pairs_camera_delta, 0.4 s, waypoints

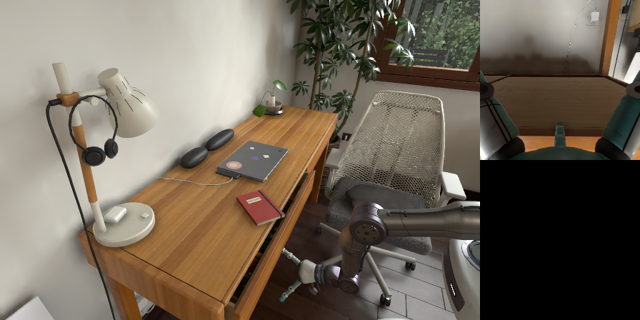R 150 385 931, -83 7 55, -55 -8 -83, 119, tips 0 -101 100, 87 50 100, -81 47 108. Camera 1319, 2 -87 -49

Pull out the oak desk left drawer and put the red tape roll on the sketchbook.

position x=+58 y=+13 z=-27 rotation rx=+0.7 ry=-0.6 rz=+1.0 thumb thumb_x=+0 thumb_y=+0 thumb_z=-1 index index_x=+1 index_y=+1 index_z=-1 middle middle_x=-17 middle_y=+10 middle_z=-31
